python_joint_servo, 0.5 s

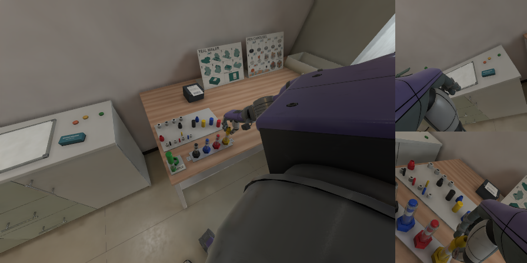R joints 74 108 -102 124 22 -23 72, 286 -448 101, 0 0 -100, 99 -14 0, 15, tips 14 32 124, 24 61 126, 6 61 125, -10 43 56. L joints 95 60 -38 117 73 -106 44, 446 265 445, 0 0 -100, -100 0 0, 96, tips 15 12 123, 21 -106 124, 4 -106 125, -13 -107 122. Torso joints 497. Base. Head -45 50. Camera 103 -54 578, 45 -45 -77, -71 -71 0
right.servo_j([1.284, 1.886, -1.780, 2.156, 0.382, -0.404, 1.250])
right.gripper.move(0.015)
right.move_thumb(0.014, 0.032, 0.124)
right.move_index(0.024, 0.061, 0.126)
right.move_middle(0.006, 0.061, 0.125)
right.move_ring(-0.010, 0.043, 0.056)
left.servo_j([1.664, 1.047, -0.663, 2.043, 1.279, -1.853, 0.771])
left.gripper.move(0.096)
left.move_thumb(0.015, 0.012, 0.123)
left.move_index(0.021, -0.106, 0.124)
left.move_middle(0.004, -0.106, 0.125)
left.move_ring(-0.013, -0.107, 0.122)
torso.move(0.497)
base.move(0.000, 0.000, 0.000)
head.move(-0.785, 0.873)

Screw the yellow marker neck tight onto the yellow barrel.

right.servo_j([1.484, 1.655, -1.883, 2.284, 0.477, -1.338, 2.149])
right.gripper.move(0.001)
right.move_thumb(0.018, 0.063, 0.111)
right.move_index(0.021, 0.043, 0.119)
right.move_middle(0.005, 0.047, 0.118)
right.move_ring(-0.010, 0.042, 0.057)
left.servo_j([1.666, 1.047, -0.663, 2.043, 1.279, -1.854, 0.771])
